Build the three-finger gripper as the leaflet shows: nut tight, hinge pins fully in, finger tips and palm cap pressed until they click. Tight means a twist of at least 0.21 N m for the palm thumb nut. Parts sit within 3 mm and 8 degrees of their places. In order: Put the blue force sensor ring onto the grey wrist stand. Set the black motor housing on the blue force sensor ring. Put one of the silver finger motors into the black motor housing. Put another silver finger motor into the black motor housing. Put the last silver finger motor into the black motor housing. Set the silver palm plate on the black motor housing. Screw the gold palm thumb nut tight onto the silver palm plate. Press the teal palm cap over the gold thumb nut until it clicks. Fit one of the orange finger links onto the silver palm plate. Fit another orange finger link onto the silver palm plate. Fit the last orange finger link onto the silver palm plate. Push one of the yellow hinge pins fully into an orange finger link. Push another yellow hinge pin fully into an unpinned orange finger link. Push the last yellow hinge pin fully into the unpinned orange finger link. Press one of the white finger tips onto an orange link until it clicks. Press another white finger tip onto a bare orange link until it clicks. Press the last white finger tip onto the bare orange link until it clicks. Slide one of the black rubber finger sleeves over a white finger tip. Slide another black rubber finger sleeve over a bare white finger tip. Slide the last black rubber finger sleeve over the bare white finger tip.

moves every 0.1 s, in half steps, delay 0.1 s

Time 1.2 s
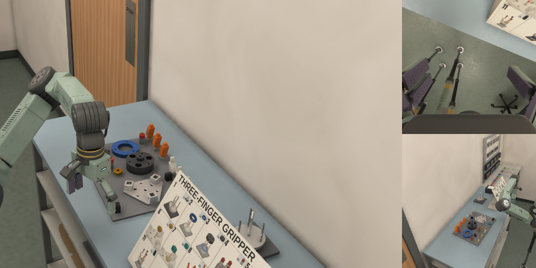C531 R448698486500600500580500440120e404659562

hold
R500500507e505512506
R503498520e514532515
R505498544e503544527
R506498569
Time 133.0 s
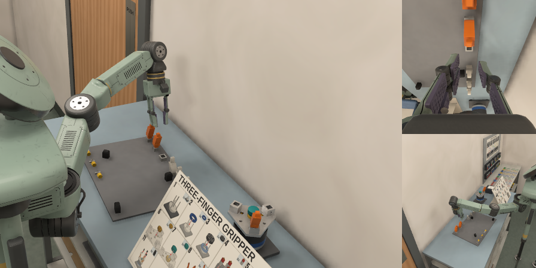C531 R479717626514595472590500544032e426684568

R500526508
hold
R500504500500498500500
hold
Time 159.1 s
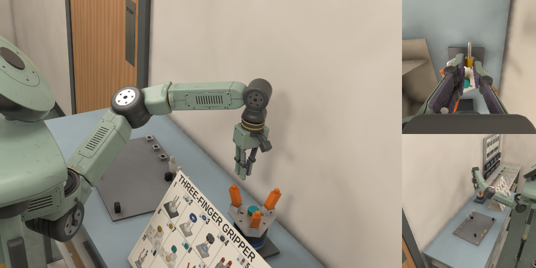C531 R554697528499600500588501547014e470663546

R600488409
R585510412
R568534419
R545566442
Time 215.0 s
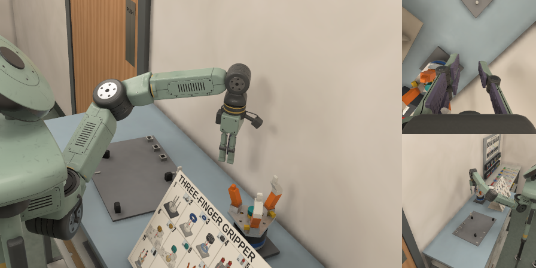C531 R536697551501600501519499598032e449662556

R472516525500434500500
R473514524499436502500e472506511
R472514525498434501500e474520518
R474516526498436499500
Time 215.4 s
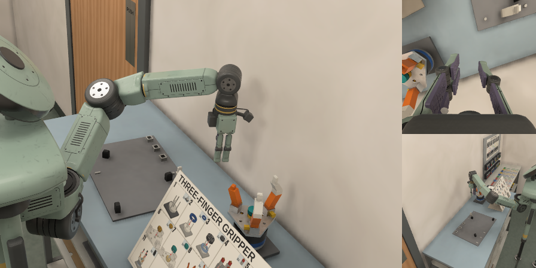C531 R530700556500600500472500596032e443664559

R472516525500434500500
R471514523500436500500
R470516525500436500500e472512511
R472516527500436500500e473520513
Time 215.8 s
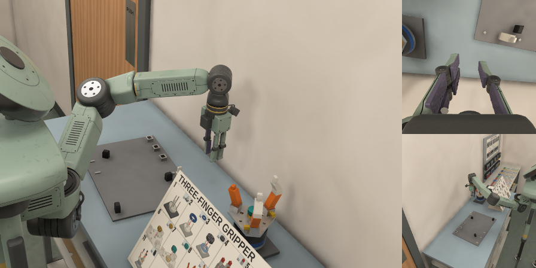C531 R524703561501600500431500573032e436664560

R472518527500434500500
R470516527499436502500
R468516526499434502500
R467518528500434500500e470516510
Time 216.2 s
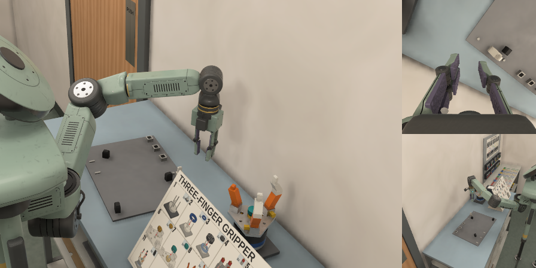C531 R518707567500600500406500533032e430664561

R469520531500436500500e469524514
R466524532500436500500e467512507
R464526532500434500500
R462530533500436500500
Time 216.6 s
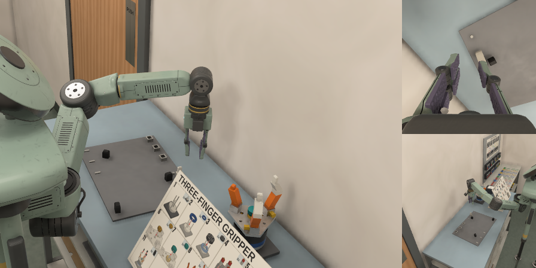C531 R511712573500600500401500486032e422667563

R461540535500440500500e462524508
R466550532500456500500e469542516
R475556524500478500500e475544516
R484550512e483528510
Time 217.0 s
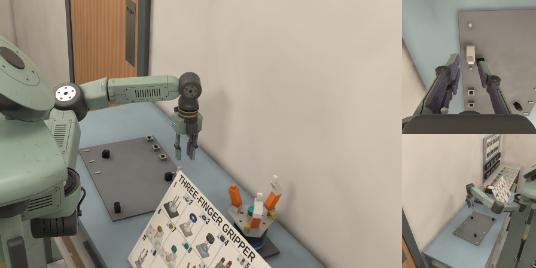C531 R504721580500600500410500456032e415674565

R492536506
R498520501
R500508500
hold
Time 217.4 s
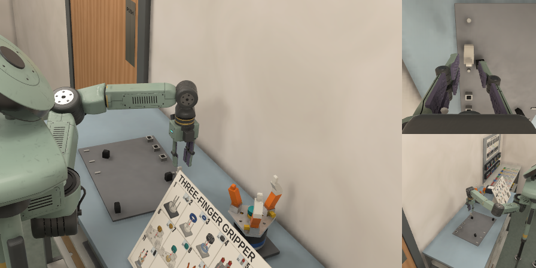C531 R503727580500600500410500456032e414676566

hold
hold
R500512500
R500524500
R500540500
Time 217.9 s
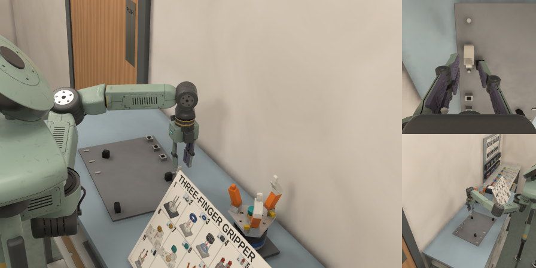C531 R503729580500600500410500456032e414677566

R502548499
R500552500
R500548500
R500540500
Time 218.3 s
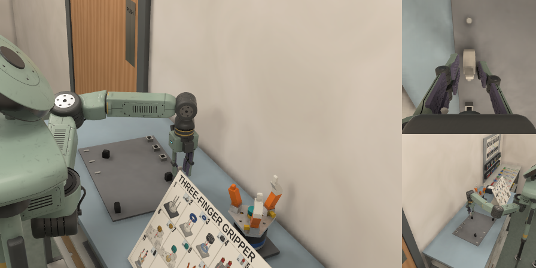C531 R503739580500600500410500456032e413681567

R500526500
R500512500
hold
hold
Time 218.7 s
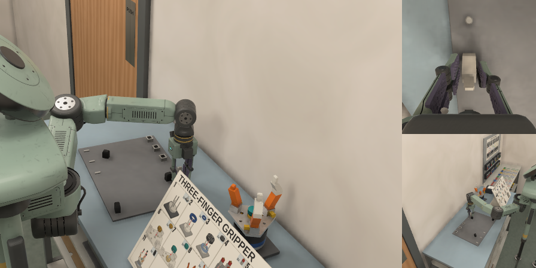C531 R503743580500600500410500456032e413683568

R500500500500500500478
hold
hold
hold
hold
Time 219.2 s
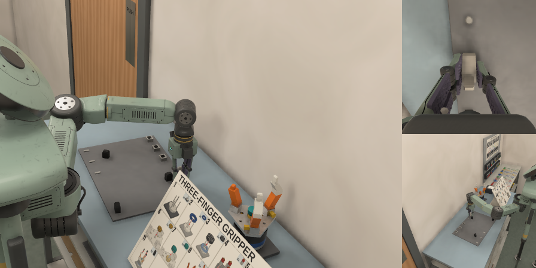C531 R503743580500600500410500456022e413683568

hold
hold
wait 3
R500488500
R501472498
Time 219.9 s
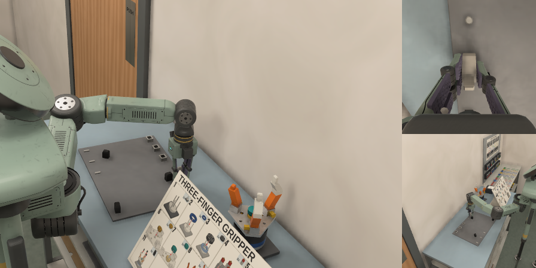C531 R503742580500600500410500456021e413683568

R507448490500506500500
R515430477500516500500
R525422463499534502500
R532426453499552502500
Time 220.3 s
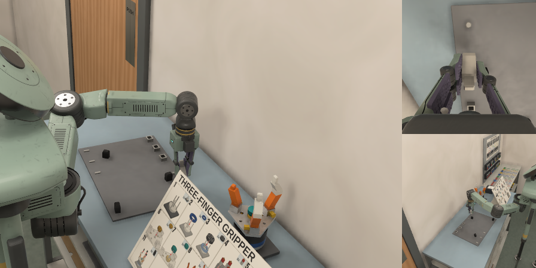C531 R505731577500600500407500463022e416677566

R535438449499560502500
R532450451500562500500
R532460453498562499500
R531464455498564499500
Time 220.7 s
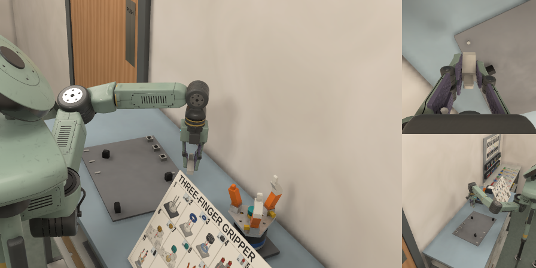C531 R512718567500600501400500506021e424673565

R529468454500564500500e541506501
R526472458500562500500e539506501
R528474458500564500500
R528474458499564502500
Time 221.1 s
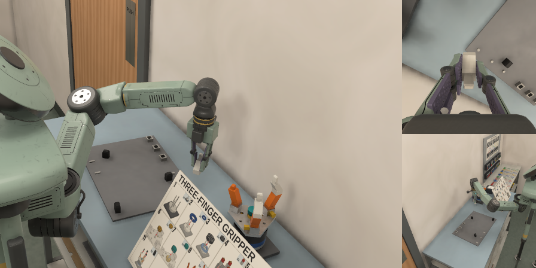C531 R518711557500600500414500551021e432674565

R528474458499562502500
R528472460500562500500
R526472459500564500500
R526474458498562499500
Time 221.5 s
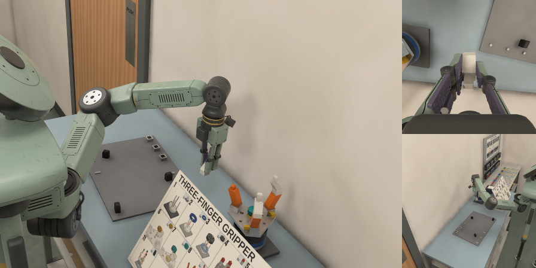C531 R524706549499600501445499584021e441673564

R529474456498564499500
R529474456500564500500e540484482
R529470456500564500500e537472477
R529468454500562500500e539478478
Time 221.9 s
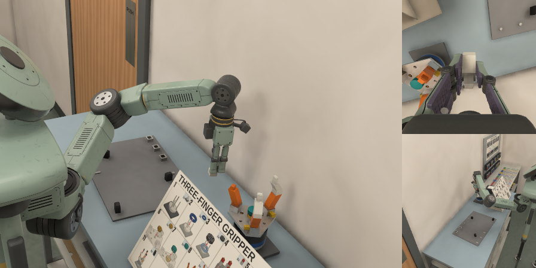C531 R530700539499600500489499599021e450670560

R532468453500564500500e548488478
R535470449500564500500
R536468446498562499500
R533474447498554499500
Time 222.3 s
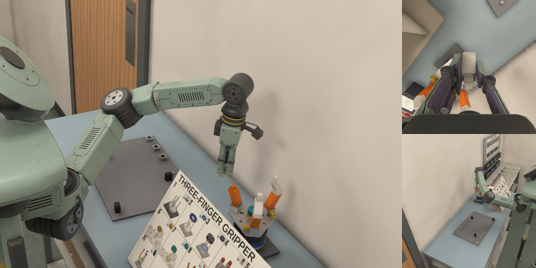C531 R537693529499600500535500594021e460668555

R528494458500534500500
R521514470500514500500
R510522486
R501520496
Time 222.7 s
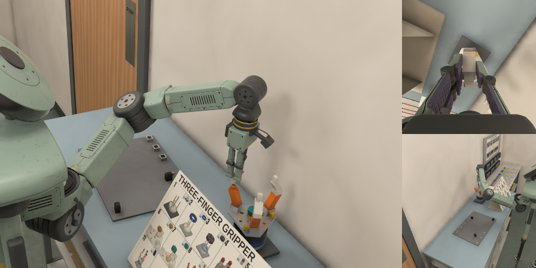C531 R542693521499600500554500584021e466669552

R500512500
hold
hold
hold
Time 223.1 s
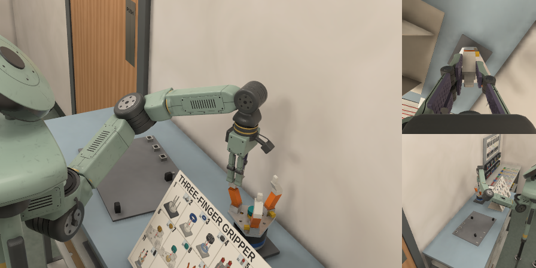C531 R542695521499600500554500584021e466670553

R498496501499500498500
R498492501497500495500
R498490501496502493500
R499492502
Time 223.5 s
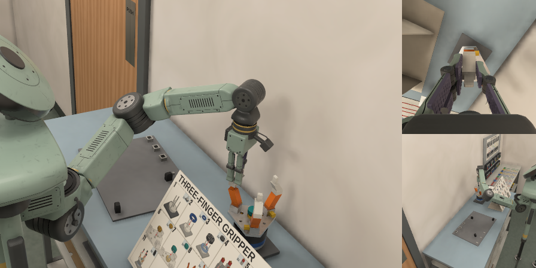C531 R542694521502600498554500584021e464670554

R499496502499500498500
hold
hold
R500504500
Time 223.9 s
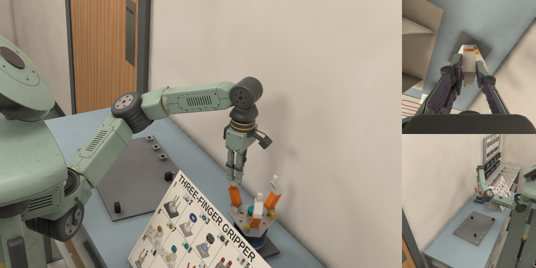C531 R542693521503600498554500584021e464670554

R500510500
R500512500
R500512500
R500516500
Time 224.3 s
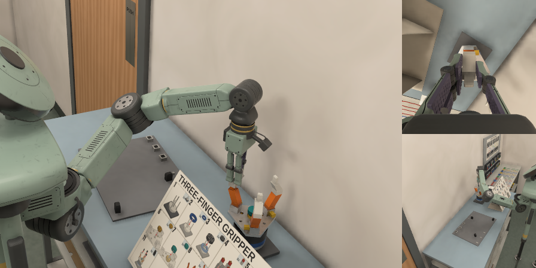C531 R542695521503600498554500584021e464671555

R498520501
R499524502
R499524502500500500500
hold
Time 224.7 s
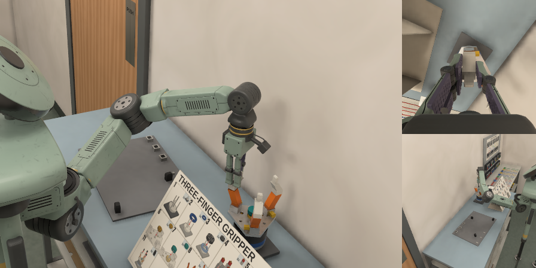C531 R541698521504600498554499584021e463673556

hold
R501510502
R501504502
R499498502
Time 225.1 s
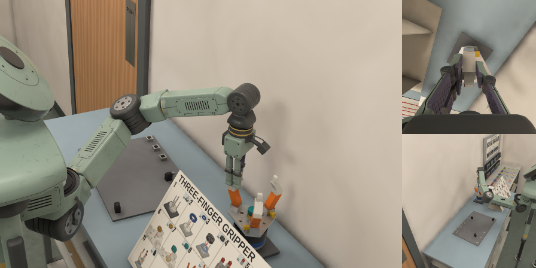C531 R541698521504600497554500584021e463673556

R499494502
hold
hold
hold
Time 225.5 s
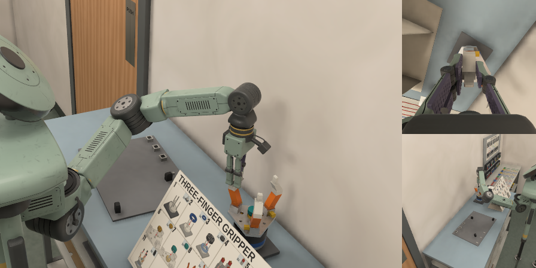C531 R542697521504600497554500584021e463672556

R498496501500500500510
R498496501500500500508
R500496500
hold
R500494500
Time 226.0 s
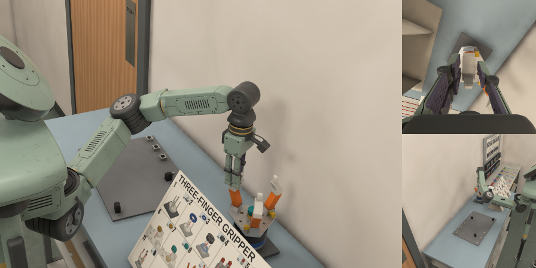C531 R541697521504600497554500584029e463672556

R500484500
R498464501
R495446503
R481444516500498500496
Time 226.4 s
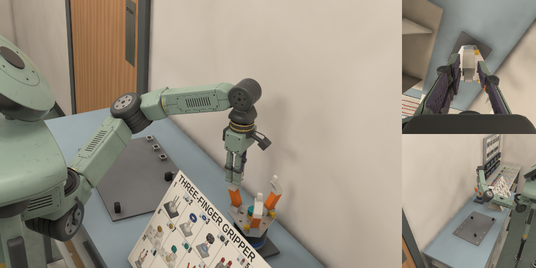C531 R541691522504600497554500584029e463669554

R460460532
R437486553499494502500
R419514569501492502500e407500536
R410532579501492502500e385506539
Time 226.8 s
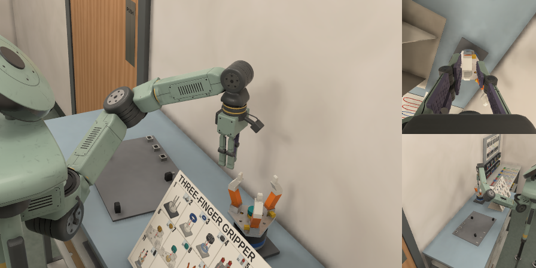C531 R531685530504600497552500585025e451667558

R403538581499490502500e384518536
R405540581499490502500e380512522
R405540581499490502500e382512513
R403540581501488502500e384516507
